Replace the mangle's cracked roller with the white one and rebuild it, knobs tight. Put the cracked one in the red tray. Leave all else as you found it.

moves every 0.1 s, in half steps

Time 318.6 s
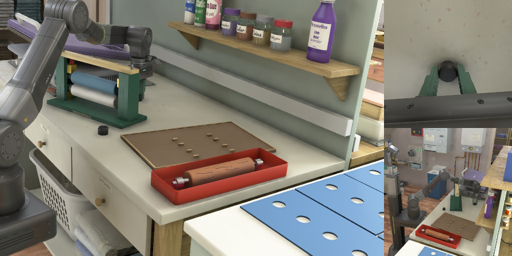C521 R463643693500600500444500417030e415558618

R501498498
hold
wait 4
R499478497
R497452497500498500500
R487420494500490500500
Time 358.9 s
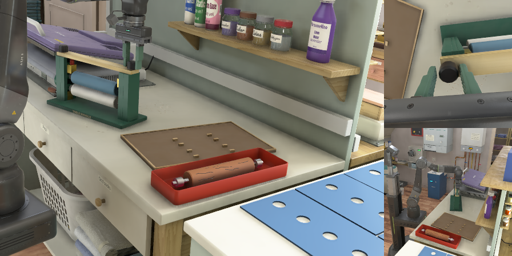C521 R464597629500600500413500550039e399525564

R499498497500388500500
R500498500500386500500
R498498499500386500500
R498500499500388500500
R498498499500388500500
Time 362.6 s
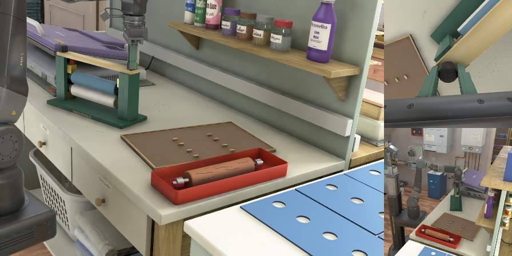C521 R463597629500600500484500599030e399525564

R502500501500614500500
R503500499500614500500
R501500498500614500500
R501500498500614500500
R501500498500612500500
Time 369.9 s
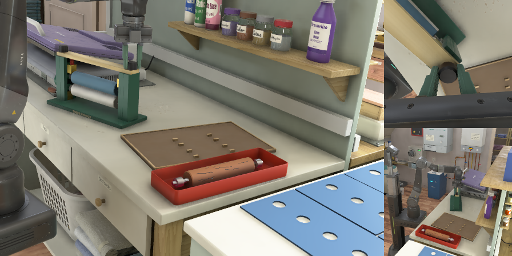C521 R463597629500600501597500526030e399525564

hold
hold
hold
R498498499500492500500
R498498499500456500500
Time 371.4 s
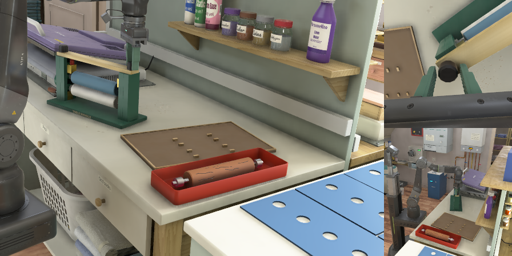C521 R464597629500600500447500584040e399525564

R498498499501392498500
R500498500501392498500
R499498497500392500500
R499500497500392500500
R499500497500392500500
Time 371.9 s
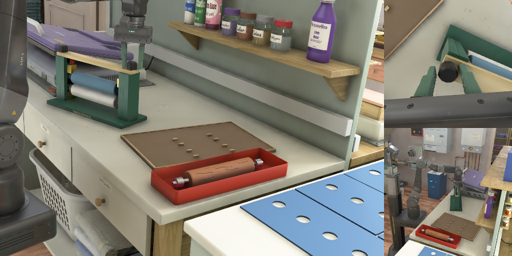C521 R464597629500600500400500501040e399525564

R498498499500392500500
R500498500500392500500
R501500498501392498500
R499500497501392498500
R499498497500392500500
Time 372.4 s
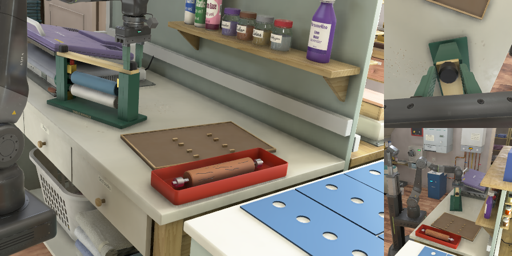C521 R464597629500600500445500417040e399525564

R498498499500394500500
R500500500500394500500
R499498497500400500500
R499498497500436500500
R499498497500476500500
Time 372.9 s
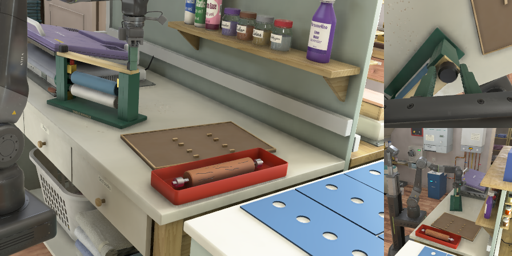C521 R464597629500600500527500404040e399525564

hold
R500500500500500500460
hold
hold
hold
hold
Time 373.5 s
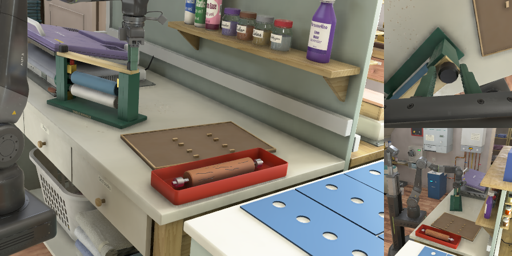C521 R464597629500600500529500404040e399525564

hold
hold
hold
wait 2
R498498499500546500500
R498498499500592500500
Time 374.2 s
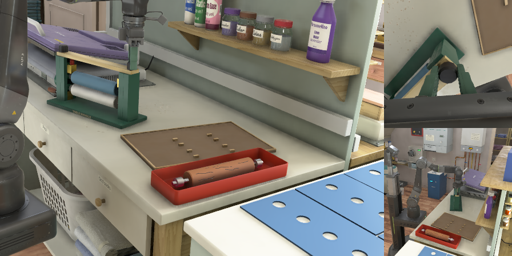C521 R464597629500600500517500401030e399525564

R498498499501612498500
R498498499501614498500
R498498499500614500500
R498498499500614500500
R498498499501614498500
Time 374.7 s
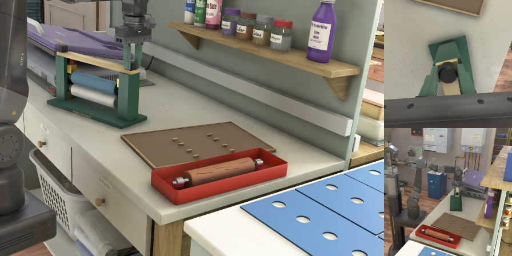C521 R464597629500600500424500435030e399525564

R500498500500614500500
R499498502500614500500
R499498502500614500500
R499498502500614500500
R500498500500614500500
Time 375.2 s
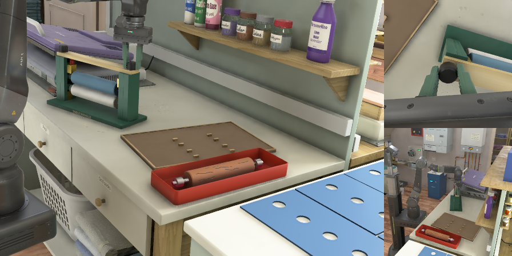C521 R463597629500600500406500534030e399525564

R502498501500614500500
R502498501500614500500
R502498501500614500500
R502498501500614500500
R502498501500614500500
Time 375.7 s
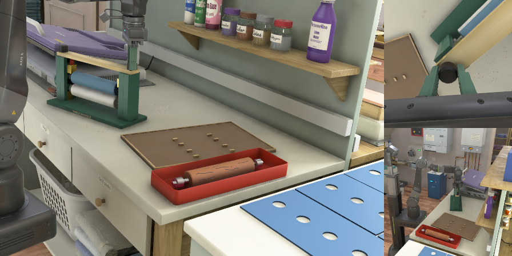C521 R463597629500600501482499598030e399525564

R502498501500612500500
R503498499500596500500
R503498499500576500500
R503498499500558500500
R503498499500544500500
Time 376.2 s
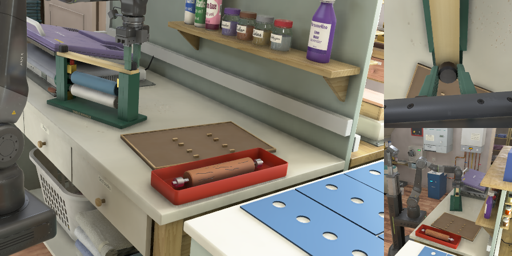C521 R463597629500600500556500583030e399525564

R501498498500534500500
R501498498500526500500
R501498498500516500500
hold
hold
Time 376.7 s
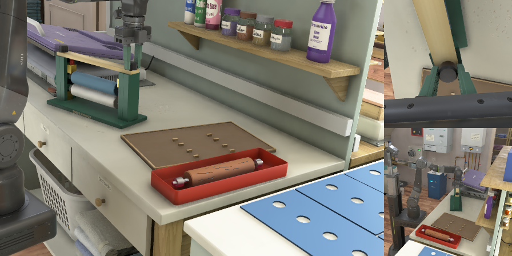C521 R464597629500600500569500572030e399525564

R500498500500504500518
hold
hold
hold
hold
hold
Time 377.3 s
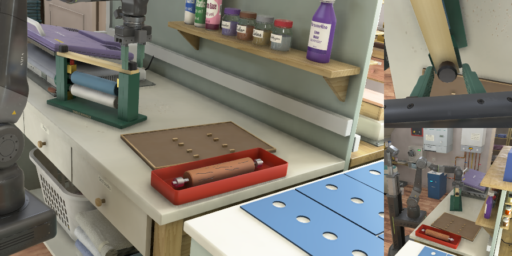C521 R464597629500600500570500571048e399525564

R499484497
R497464497
R493438489
R485424476
R472430457
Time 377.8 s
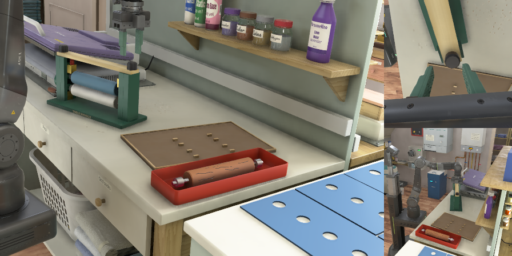C521 R462584626500600500570500571048e397524561

R462448443
R464466448
R476478465
R488490484
hold
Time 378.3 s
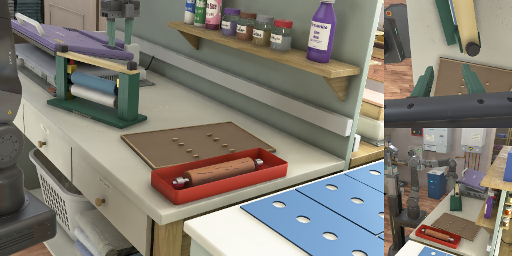C521 R455577617500600500570500571048e390523551

hold
hold
hold
hold
hold
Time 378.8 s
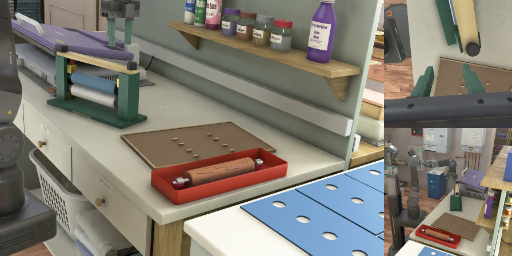C521 R455577617500600500570500571048e390523551

hold
hold
hold
hold
hold
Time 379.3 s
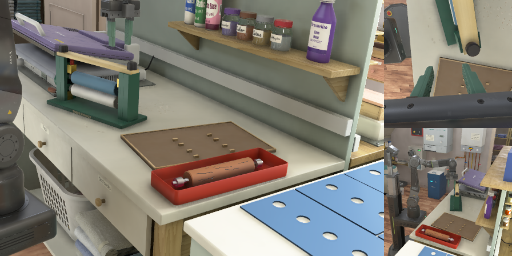C521 R455577617500600500570500571048e390523551

done
